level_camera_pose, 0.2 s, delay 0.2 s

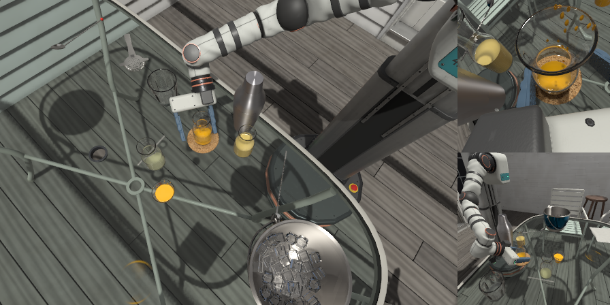R -9 644 342, 23 59 -78, -96 0 -29, 84. Camera 691, 6 92 38, 100 -6 0
R498661335523559422404500471084

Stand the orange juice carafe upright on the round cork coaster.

R499659338523559422404500471084
